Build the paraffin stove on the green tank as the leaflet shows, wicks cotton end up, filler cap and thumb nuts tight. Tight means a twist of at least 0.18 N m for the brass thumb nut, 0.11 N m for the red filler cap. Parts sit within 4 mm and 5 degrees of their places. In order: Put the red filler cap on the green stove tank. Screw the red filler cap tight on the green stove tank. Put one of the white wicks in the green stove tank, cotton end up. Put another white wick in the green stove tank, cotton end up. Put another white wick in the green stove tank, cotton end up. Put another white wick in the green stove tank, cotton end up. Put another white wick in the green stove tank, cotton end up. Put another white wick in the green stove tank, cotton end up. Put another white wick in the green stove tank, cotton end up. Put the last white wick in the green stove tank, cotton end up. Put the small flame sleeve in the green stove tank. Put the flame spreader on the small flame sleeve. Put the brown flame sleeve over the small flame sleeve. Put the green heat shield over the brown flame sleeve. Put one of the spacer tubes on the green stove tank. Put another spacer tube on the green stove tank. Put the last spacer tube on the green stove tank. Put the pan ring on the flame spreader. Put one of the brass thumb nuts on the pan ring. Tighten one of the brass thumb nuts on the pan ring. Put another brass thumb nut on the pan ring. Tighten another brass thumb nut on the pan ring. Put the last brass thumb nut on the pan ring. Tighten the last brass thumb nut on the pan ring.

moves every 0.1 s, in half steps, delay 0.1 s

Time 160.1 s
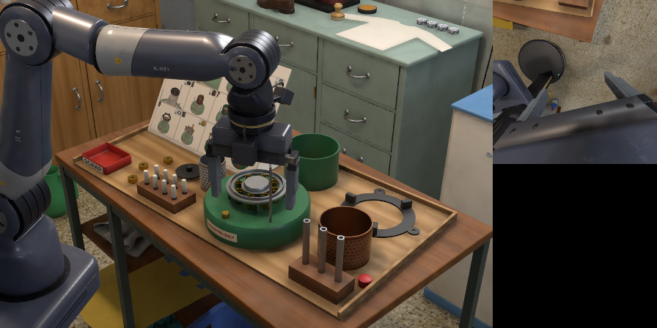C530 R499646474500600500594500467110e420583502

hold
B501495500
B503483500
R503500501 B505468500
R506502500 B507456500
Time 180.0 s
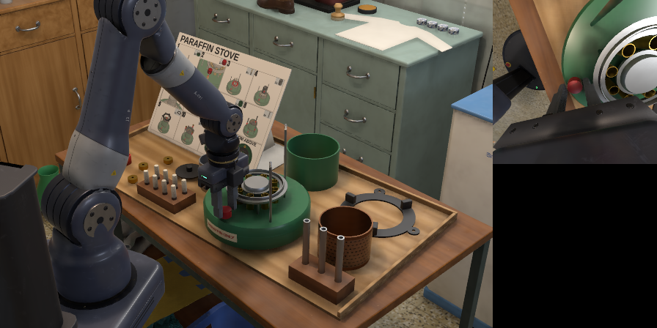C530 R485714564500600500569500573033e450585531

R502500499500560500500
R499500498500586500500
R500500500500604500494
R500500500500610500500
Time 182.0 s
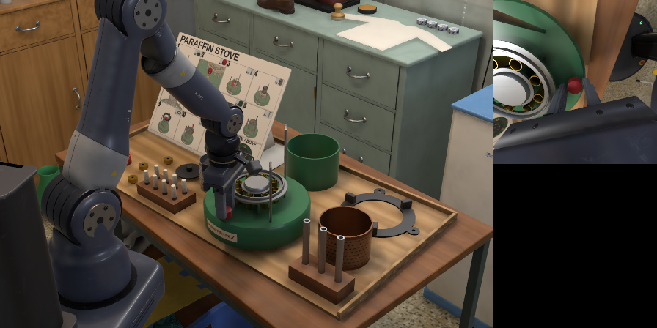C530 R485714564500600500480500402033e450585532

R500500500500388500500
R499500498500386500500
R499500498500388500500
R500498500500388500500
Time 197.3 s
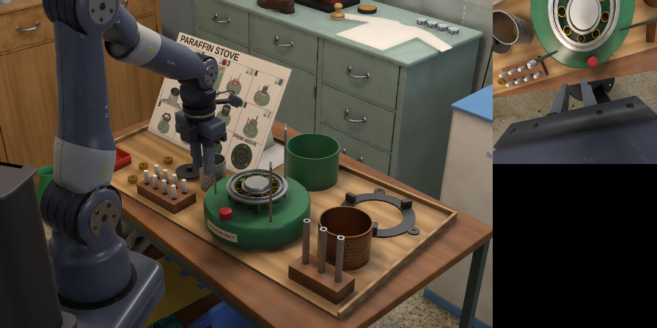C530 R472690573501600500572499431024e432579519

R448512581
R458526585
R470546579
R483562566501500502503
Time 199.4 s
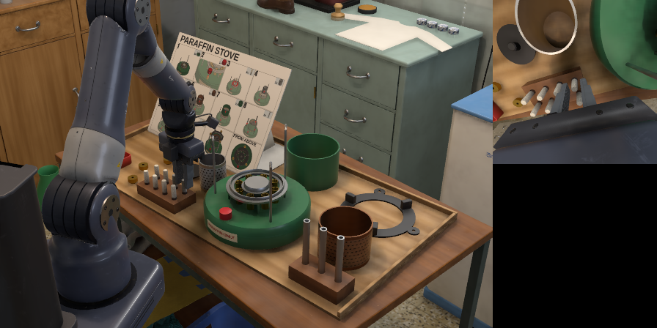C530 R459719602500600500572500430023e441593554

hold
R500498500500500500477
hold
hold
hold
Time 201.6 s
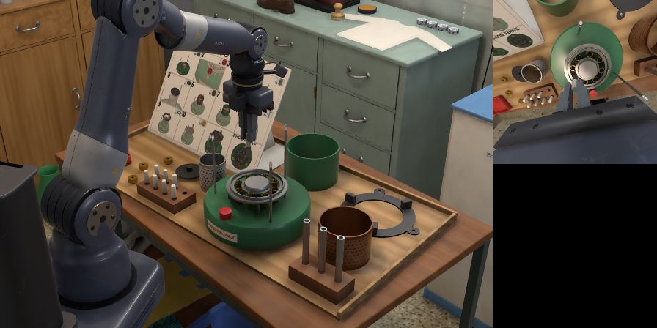C530 R503682588500600500572500431011e451586533

R549522451
R525528467
R506526486
R499516496
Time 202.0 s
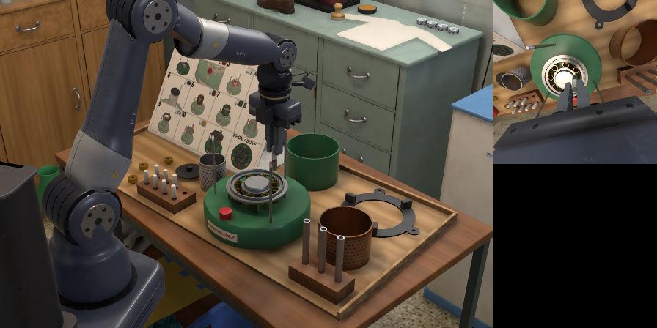C530 R513686579500600500573500431011e454587532

hold
hold
hold
hold
R500512500
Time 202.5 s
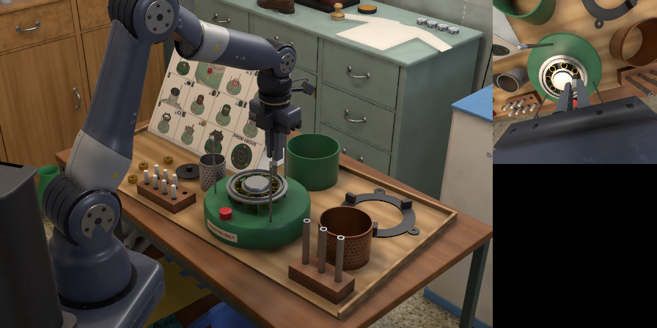C530 R513688579500600500572500431011e455587532

R500526500498500501500
R500534500
R500534500500502500500
R500530500
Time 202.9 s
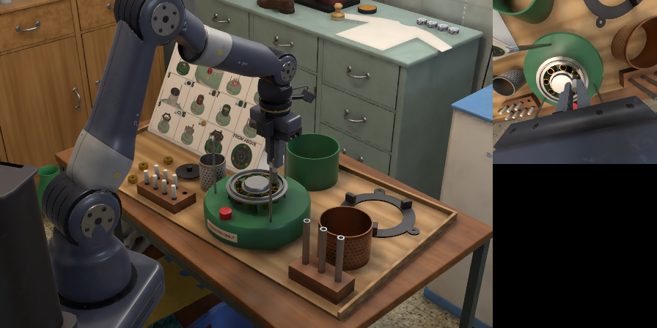C530 R513694579500600499572499431011e457589534

R499526498
R499532498
R499538498
R500534500
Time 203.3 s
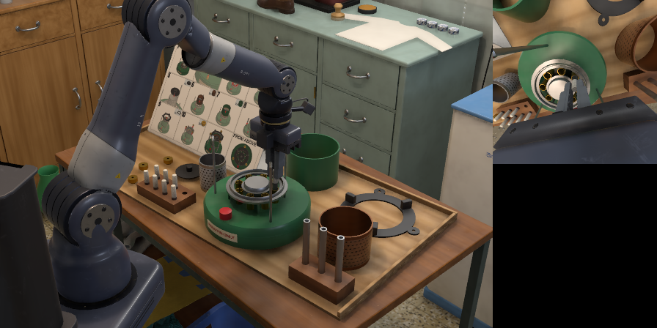C530 R513701579500600499572500430011e460591536

R500522500
R497510499
hold
hold
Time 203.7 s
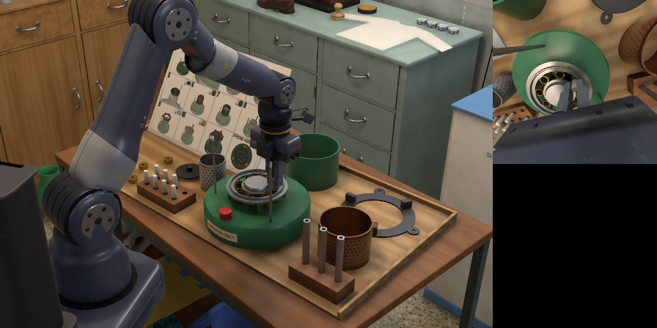C530 R513705579500600499572499431011e462593538

hold
R500498500500500500514
R500498500500500500509
R499500498
R499500498
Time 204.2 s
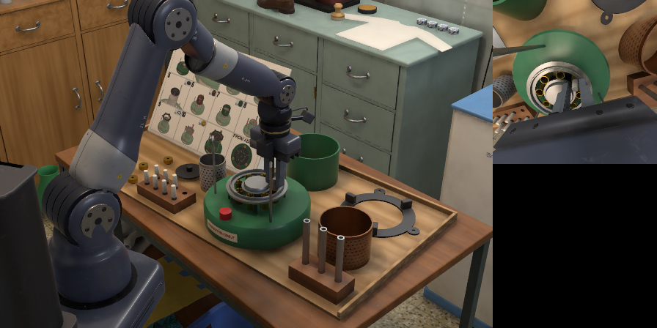C530 R513705579500600499572499431020e462593538

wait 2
R500484500
R498468501
R497448511
R493440525
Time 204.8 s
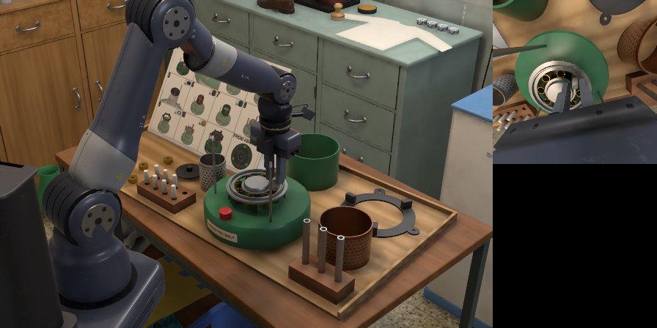C530 R513701579500600499572499430020e459591536

R473448546
R449464563501500502505
R430476564
R417486556500498500500
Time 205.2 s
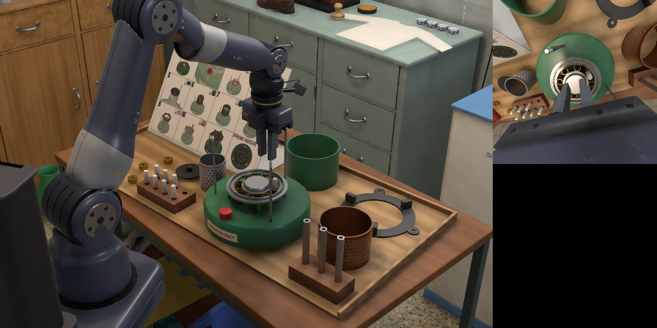C530 R507691589500600499572500430020e455589538

R409494544
R404502535
R401506525
R402512516
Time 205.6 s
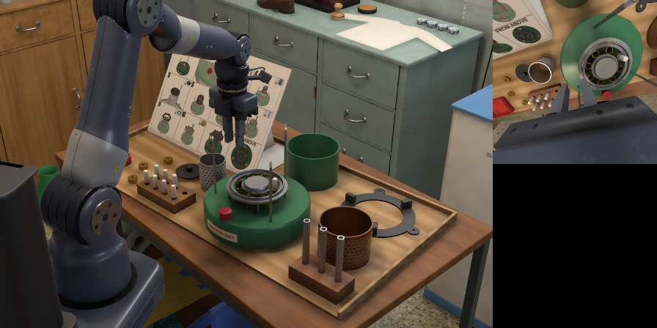C530 R487690600500600499572499431025e446587540

R403520506503500501503
R404528495
R413538484
R423550474500500500495
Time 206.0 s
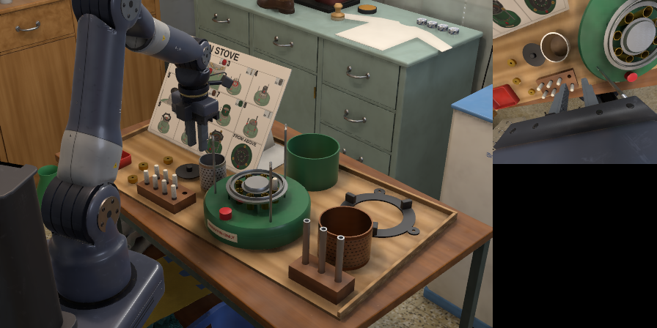C530 R466694602500600500572500431028e438585539

R447558471
R469560474
R487546485
R495530491
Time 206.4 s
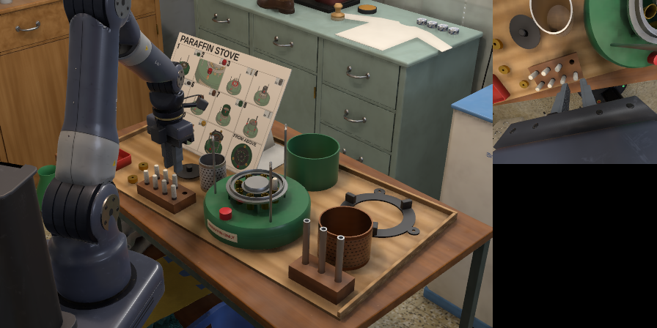C530 R453706596501600500572499431023e435586542

R501512496
hold
hold
hold
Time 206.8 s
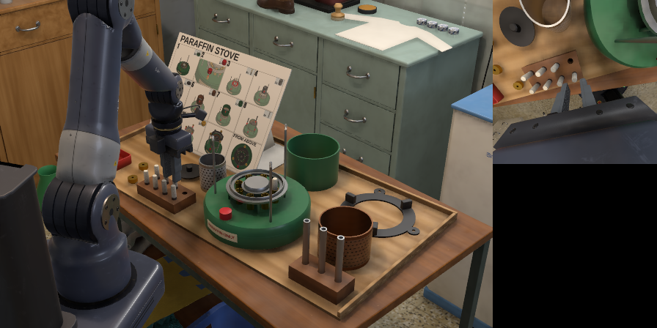C530 R453710595501600500572500431023e435587544

hold
R500510500
R503522501
R503530501
R502532499498502501500
R499528498
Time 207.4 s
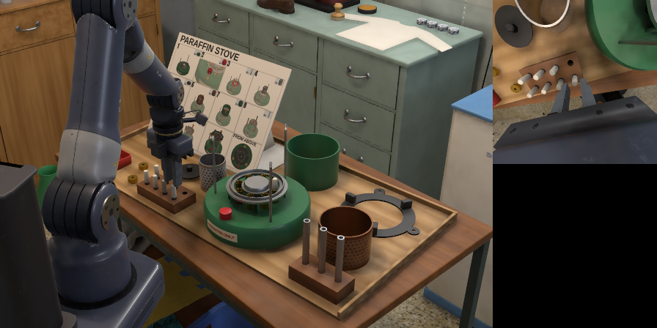C530 R453715596500600500572499431023e437589549

R500518500
R499508498
hold
hold
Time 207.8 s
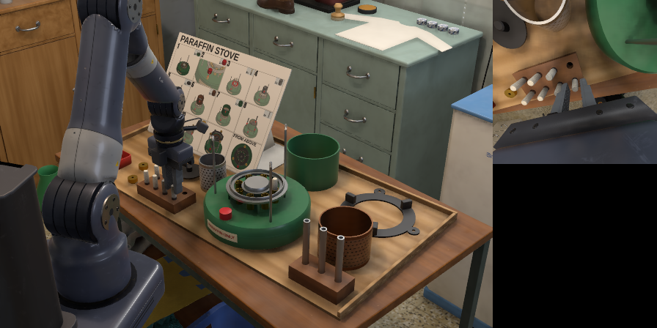C530 R453719596500600499572499430023e438591551

R502498499503500501478
hold
R499500498500500500500
R499500498
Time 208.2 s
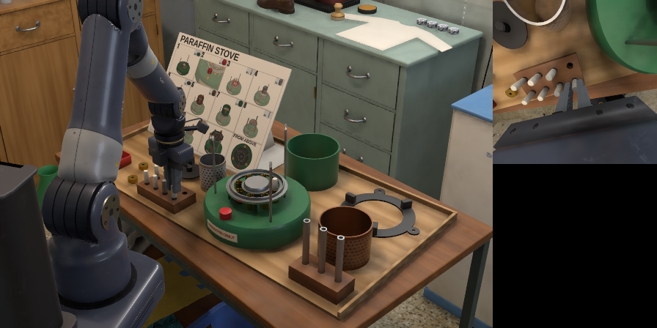C530 R453719596500600500572500430011e438590550

hold
hold
R499482498
R499462498
R502440499500498500500
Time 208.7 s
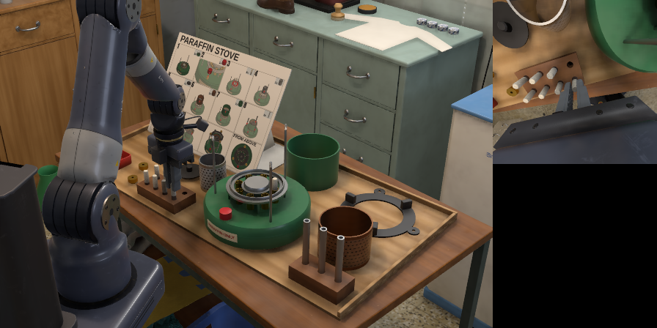C530 R453715596500600500572500430011e437589547

R507424502
R530418507500496500500
R554420512500492500500
R577428511500490500500
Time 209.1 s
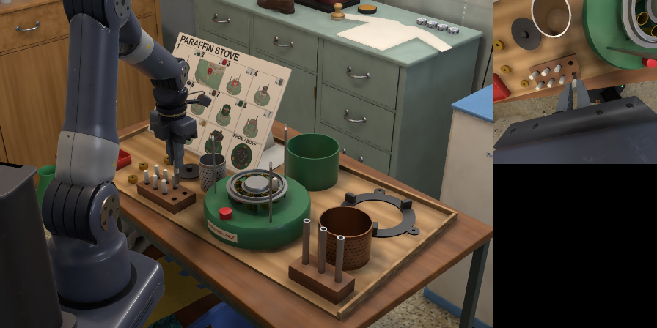C530 R457700597500600500574500433011e435585539

R590440507500488500500
R597450503500488500500
R599458496499486498500
R601466487499486498500
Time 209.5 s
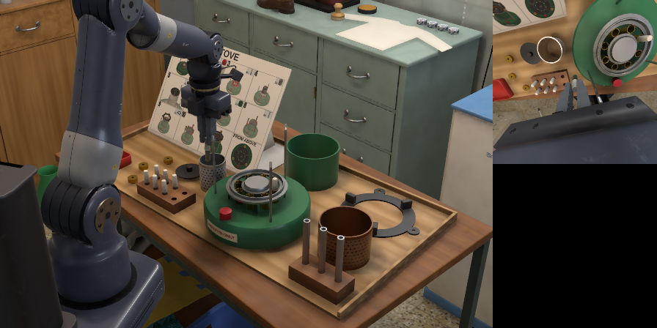C530 R477687598499600500580501439011e440584536

R605472479499486498500
R603480474499488498500
R599488467499490498500
R585508465500492500500
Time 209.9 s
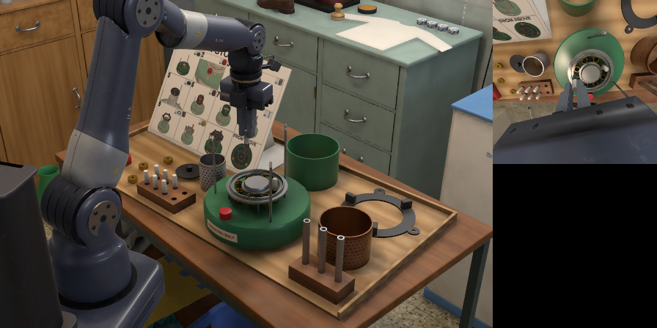C530 R500682593500600500585500448011e448586536

R567524466500492500500
R537528478
R513524489
R503514495
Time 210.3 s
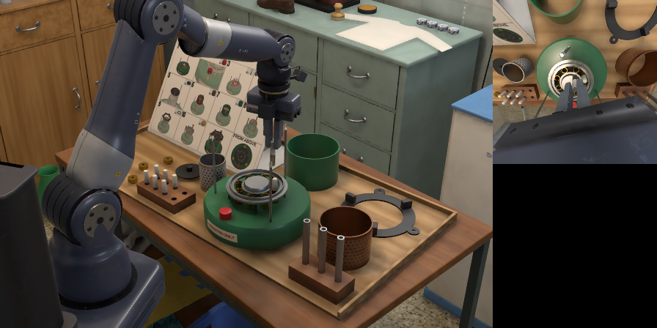C530 R512686587499600500588500452011e456590537

hold
hold
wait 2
R500512500
R500526500
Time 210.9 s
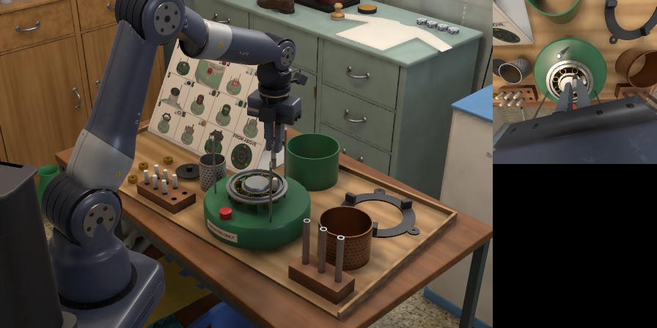C530 R512688587500600500588500452011e457590537

R500534500501498497500
R500534500
R500530500500500500500
R500528500
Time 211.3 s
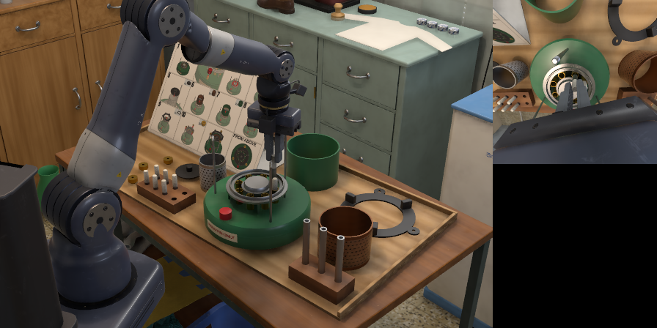C530 R513696588500600500588500452011e459592540

R499532498
R499538498
R499534498
R500522500
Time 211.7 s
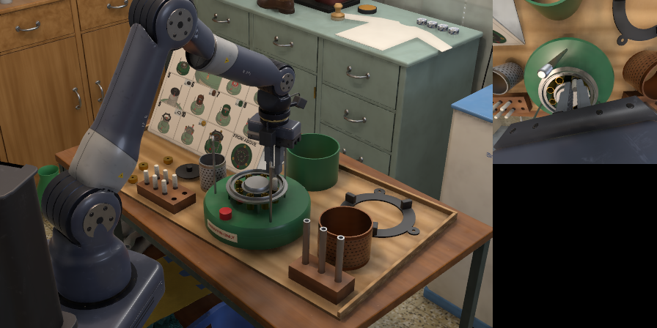C530 R513703588500600500588500452011e462594541

R499510498
hold
hold
R500500500
hold
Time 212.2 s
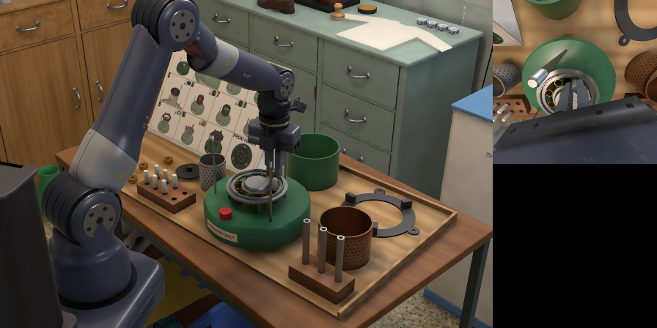C530 R513705588500600500588500452011e463595542

hold
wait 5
R499500498500500500514
R499500498500500500509
hold
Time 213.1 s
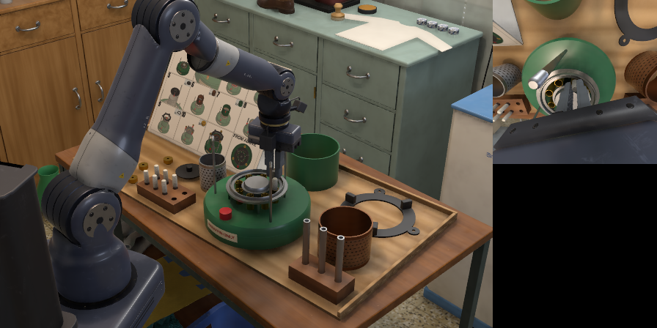C530 R513705588500600499588500452014e463595542

R500498500
hold
hold
R499496498
R499486498
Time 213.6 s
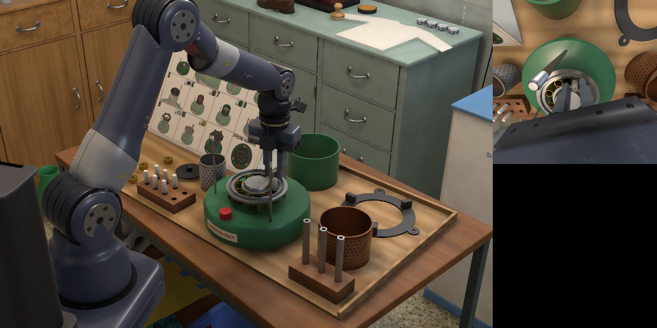C530 R513705588500600499588500452020e463595542

R497472499
R492456507
R478450517502500499504
R454464533500502500500
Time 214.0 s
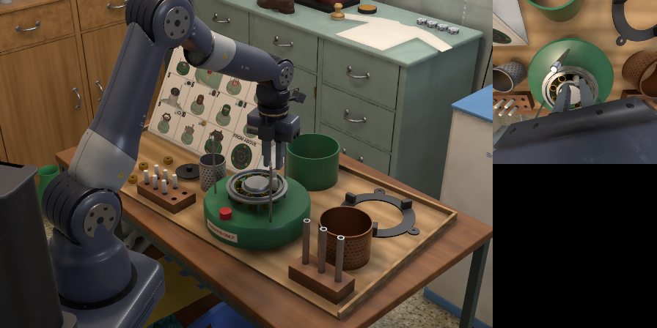C530 R511696590500600500588500452024e459592540

R429484546500504500500
R415500548500504500500
R410506546500504500500
R408510540500504500500
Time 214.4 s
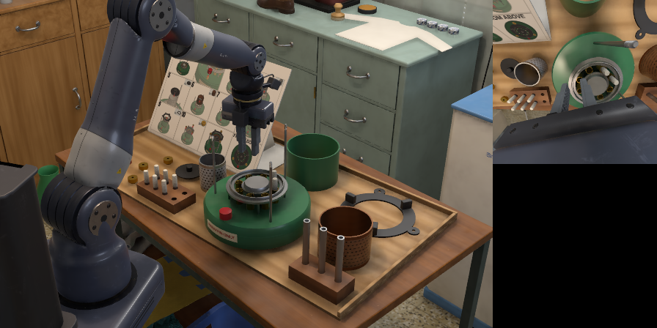C530 R496695599501600500587499450024e453591542

R406514534501504502500
R403518526501504502500
R402520521501504502500
R402522514501504502500
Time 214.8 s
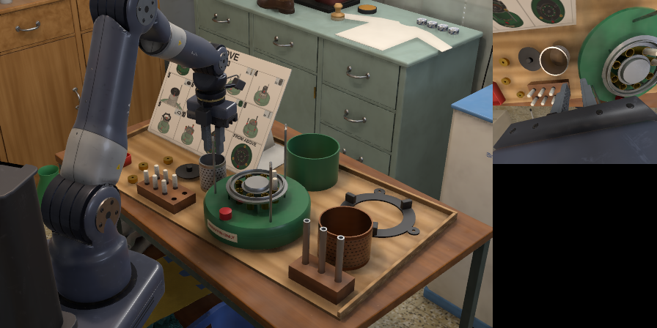C530 R475699606501600499585499447024e444589546

R406526509502504499500
R421534502
R438538497501502502500
R465534494
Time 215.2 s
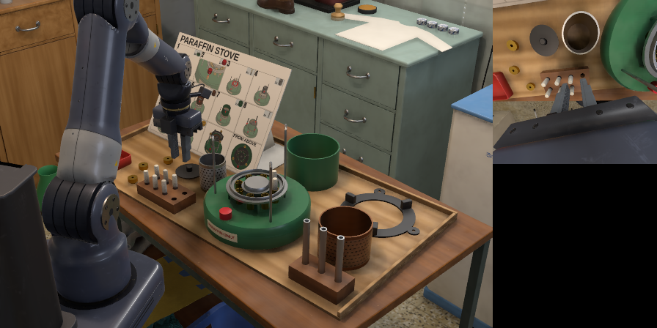C530 R454707608501600500583499445024e436589549

R486522496
R497512499
hold
hold
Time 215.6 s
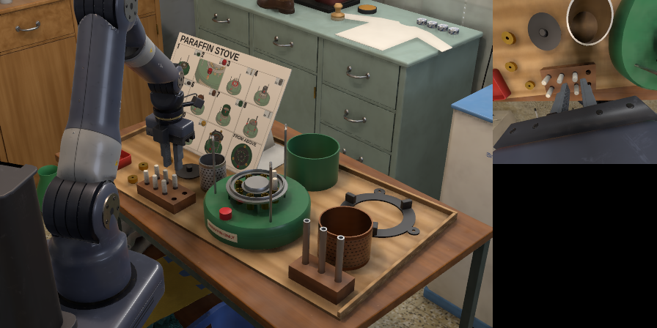C530 R452710608500600500583500445024e436590551

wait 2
R501510497
R501522497
R502530499500502500500
R502534499
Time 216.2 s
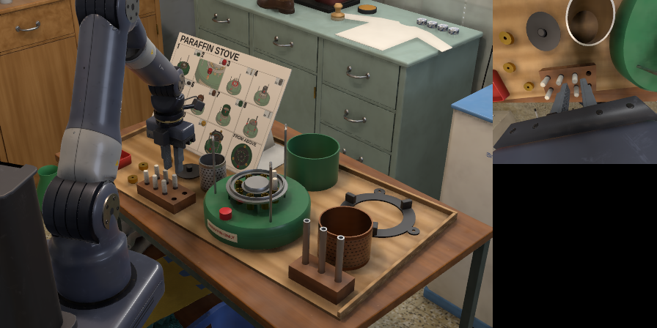C530 R453713608500600500583500445024e437592554

R501530497
R499520498
R499508498
hold
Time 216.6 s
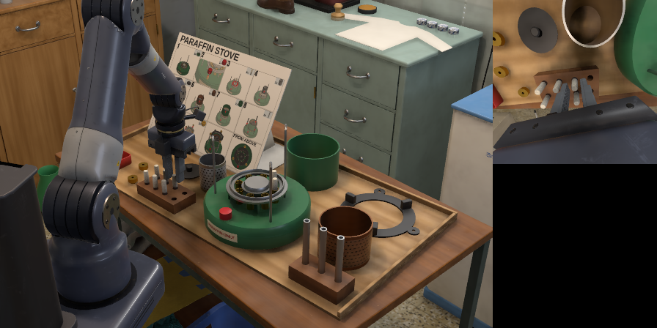C530 R453719608500600500583500444024e438594557

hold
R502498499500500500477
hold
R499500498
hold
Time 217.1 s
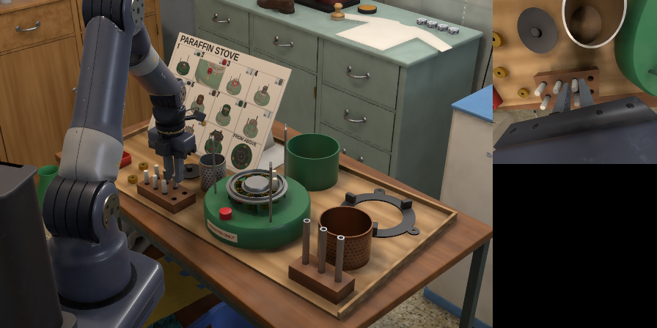C530 R453719608500600500583500444014e438594557

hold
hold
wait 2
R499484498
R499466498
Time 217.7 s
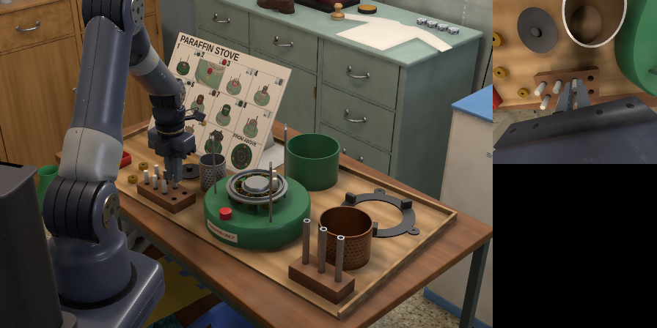C530 R453719608500600500583500444011e437594557

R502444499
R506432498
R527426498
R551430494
